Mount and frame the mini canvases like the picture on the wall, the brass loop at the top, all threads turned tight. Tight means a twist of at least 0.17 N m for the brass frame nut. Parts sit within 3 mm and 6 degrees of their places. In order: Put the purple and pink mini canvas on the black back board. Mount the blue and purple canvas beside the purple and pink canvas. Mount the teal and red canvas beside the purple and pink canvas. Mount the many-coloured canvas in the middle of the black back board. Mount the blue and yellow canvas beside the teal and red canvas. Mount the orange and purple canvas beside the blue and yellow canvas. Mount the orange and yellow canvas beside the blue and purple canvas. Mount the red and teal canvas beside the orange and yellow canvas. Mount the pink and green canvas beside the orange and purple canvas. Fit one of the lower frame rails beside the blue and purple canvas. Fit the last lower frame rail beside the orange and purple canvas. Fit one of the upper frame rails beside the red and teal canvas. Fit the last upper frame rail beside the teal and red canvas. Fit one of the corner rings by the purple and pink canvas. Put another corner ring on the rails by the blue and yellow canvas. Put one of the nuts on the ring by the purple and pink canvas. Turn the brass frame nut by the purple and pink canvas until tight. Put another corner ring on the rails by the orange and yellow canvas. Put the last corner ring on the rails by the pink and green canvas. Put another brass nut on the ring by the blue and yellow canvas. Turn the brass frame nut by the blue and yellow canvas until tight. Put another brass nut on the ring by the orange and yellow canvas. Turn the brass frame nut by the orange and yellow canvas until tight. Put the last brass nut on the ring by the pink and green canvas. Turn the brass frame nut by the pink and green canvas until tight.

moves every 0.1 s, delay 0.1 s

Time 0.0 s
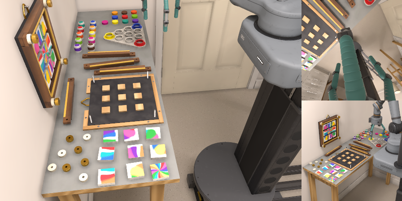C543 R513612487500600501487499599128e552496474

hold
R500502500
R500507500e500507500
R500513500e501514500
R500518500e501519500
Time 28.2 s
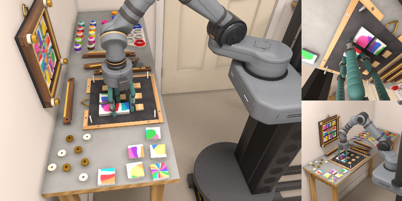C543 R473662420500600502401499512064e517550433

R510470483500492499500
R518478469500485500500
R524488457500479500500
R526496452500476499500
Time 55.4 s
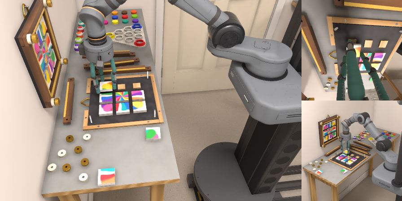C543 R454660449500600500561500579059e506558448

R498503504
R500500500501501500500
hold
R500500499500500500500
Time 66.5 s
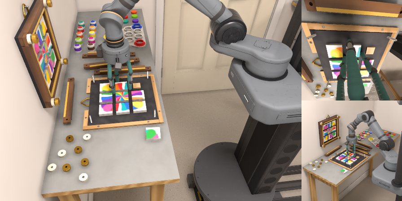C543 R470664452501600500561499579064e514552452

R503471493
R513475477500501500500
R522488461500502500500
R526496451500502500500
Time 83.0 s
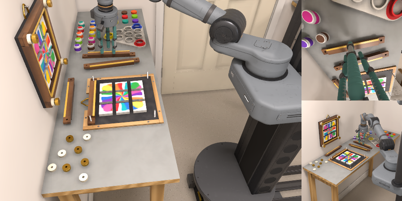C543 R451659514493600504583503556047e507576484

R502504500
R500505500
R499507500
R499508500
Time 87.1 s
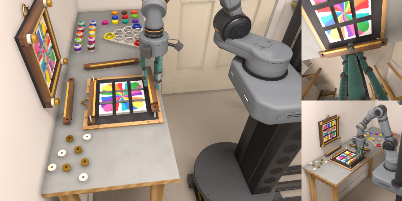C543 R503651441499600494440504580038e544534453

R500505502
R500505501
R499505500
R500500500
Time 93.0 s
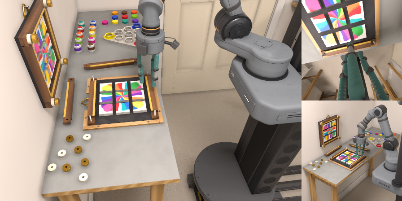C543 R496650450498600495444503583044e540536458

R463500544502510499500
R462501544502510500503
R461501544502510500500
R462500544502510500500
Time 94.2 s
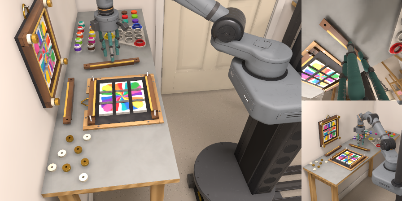C543 R457658498501600500479500598047e509568478

hold
hold
R499504500
R499508500
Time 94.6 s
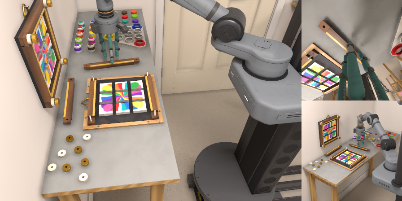C543 R456659498500600501479499598047e509568478

R499510500
R500509500
R500506500
R500504500
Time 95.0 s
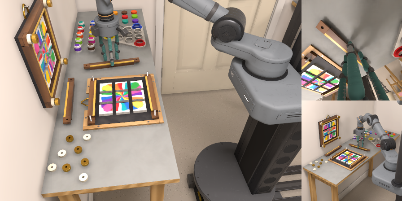C543 R456663498500600501479499598047e508569478

hold
hold
hold
R500500500500500500482
R500501500
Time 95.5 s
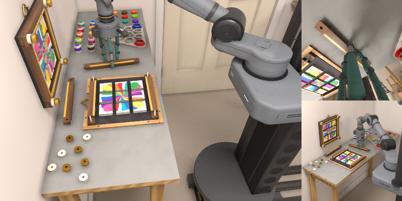C543 R456664498500600501479499598047e508569478

hold
hold
hold
hold
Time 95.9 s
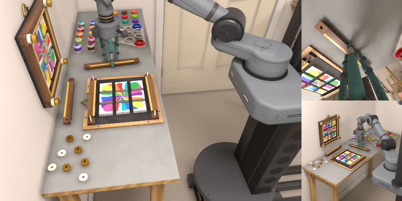C543 R456664498500600501479499598039e508570478

hold
hold
R500485500
R500470500
R500461499
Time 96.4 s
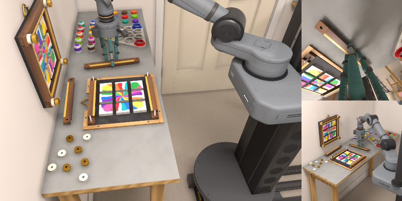C543 R456660498500600501479499598038e509567477

R501459498
R502459495
R506463487
R513475471500502499500
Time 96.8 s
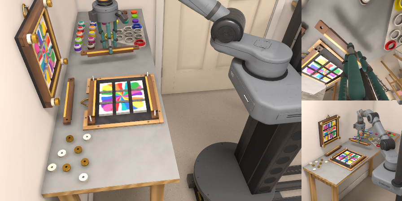C543 R456642496499600501479499598038e513559474

R520488456500504499500e521470478
R523497449500505499500
R523503452499504500500
R517513462499503500500
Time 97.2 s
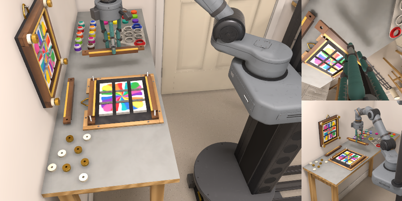C543 R465637477499600501485499599038e522547464

R511522475499503499500
R505526488
R502524496
R501521499
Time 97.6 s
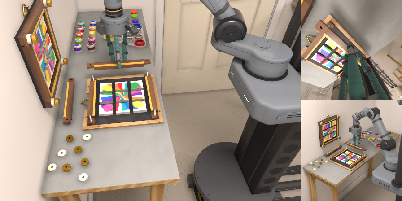C543 R469647468500600501488499599038e521547461

R501519500
R500511500
hold
hold
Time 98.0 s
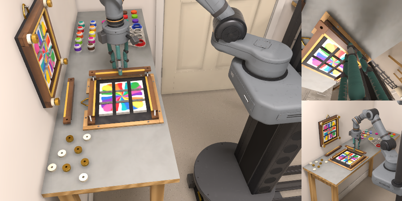C543 R469653468500600500488500599038e519549461

hold
hold
R500501501
R500503501501500500500
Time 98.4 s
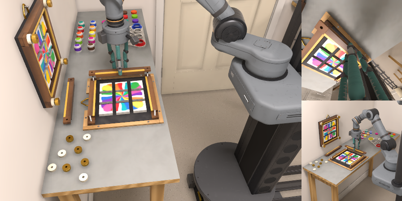C543 R469653468500600500488500599038e519549461

R500504501
R500505500
R500505500
R500505500
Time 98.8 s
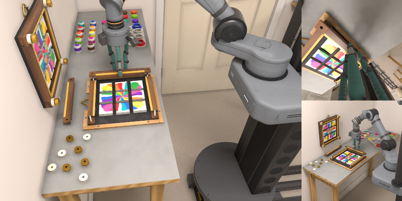C543 R469655468500600501488499599038e519550461

R500505500
R500505500
R500505500
R500505500
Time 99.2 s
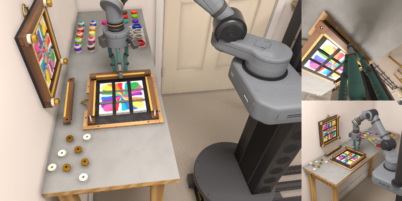C543 R469658468500600501487499599038e518551461

R500505500
R500505500
R500506500
R500506500
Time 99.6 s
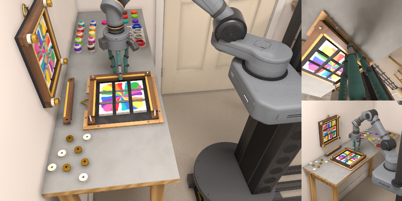C543 R469660468500600501488499599038e517552461

R500504500
hold
hold
hold
R500500500500500500510
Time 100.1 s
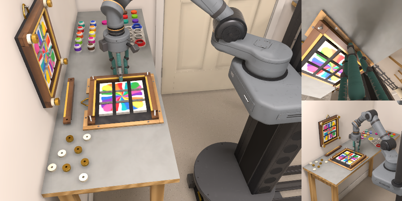C543 R469661468500600501488499599038e516552462

R500500500500500500507
hold
hold
hold
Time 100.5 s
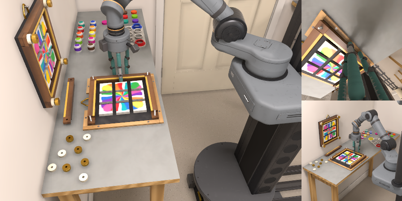C543 R469661468500600501488499599045e516552462

hold
R500484500
R497469498500497501500
R486467490500485503500
R473473482500471505500
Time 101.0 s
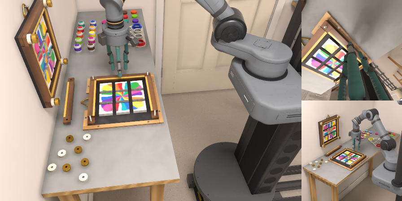C543 R466651466497600501478498598045e519548460

R461485475501460507500
R456496472503455508500
R454500471505453510500
R453500471506452511503
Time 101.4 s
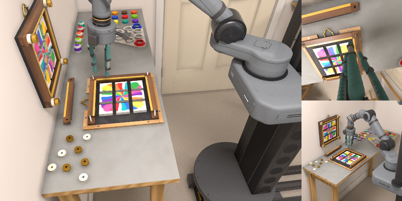C543 R448647455486599500424490564045e514553454

R453500471507452511503
R454502473509454510503
R457511476509461510500
R462521481507470508500
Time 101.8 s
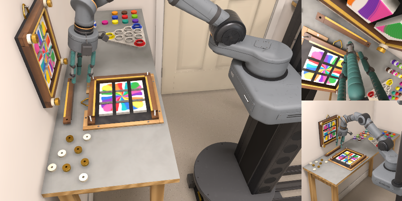C543 R429649443474596498404474501048e505562447

R473527489504483505500
R483528496502493503500
R492518499
R498507501
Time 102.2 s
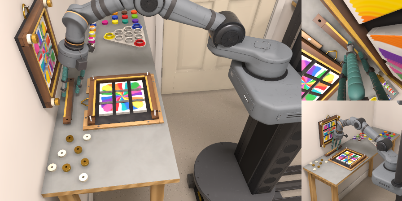C543 R420659440470595497406470483048e499572445

hold
R500500501
R499501500
R498504500
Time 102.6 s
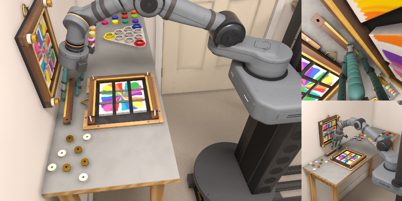C543 R420660440470595497406470484048e499572445

R497507500
R496508501
R497508500500501501500
R498507500
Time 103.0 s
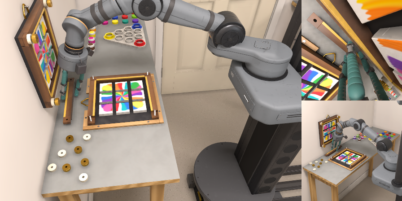C543 R419663440469595497406469485048e498574445

R499505499
hold
hold
R500500500500500500496
R499501500
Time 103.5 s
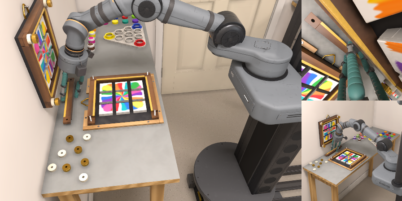C543 R419664440469595497406469485048e497575445

R500501500500499499500
R504502501501499494500
R507502501501500490500
R509502501502500489500
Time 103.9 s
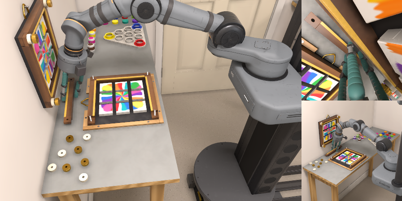C543 R420664440475597498405475484045e495579443

R510500501502500490500
R507499501
hold
R501500501500500499500
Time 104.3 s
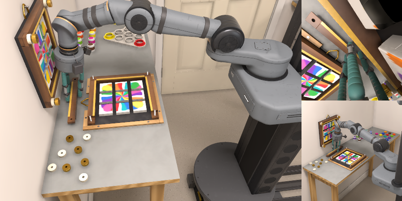C543 R423664441485599499402485484045e492584441

hold
hold
R501500500500500500484
hold
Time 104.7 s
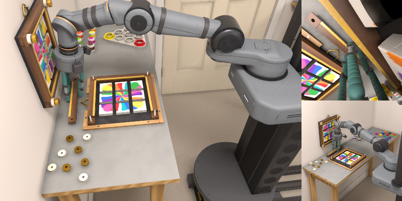C543 R423664441486599499402486484045e492584441

R500500500
R500501500
hold
hold
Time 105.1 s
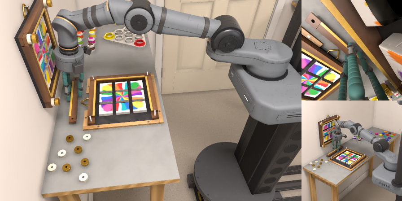C543 R423664441486599499402486484039e492584441

hold
hold
R501486500
R504469500
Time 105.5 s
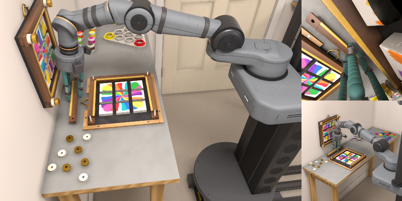C543 R423662441485599499402486484038e493582441

R507459500
R508457500
R509457499500502499500
R512460497499505498500
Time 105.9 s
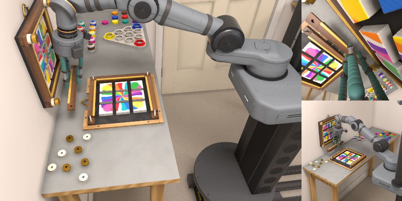C543 R426644441485599499402485485038e496572440

R523470490498515498500
R533482483498526497500
R543490477497534496500
R549496472496541495500e532464491
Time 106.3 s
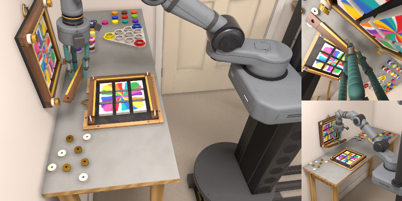C543 R439634434488599500403488520038e506555437

R554500470497545494500e532470490
R555501471497546494500
R555501470498546495500
R554501469499546495500
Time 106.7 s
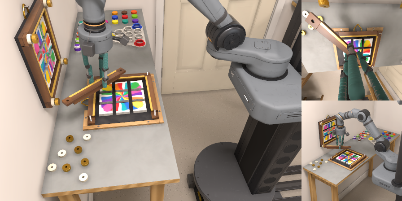C543 R465634419494600502444495583038e521542433

R549506472500542495500
R541515478500535496500
R527522486500524497500
R514525493500512498500
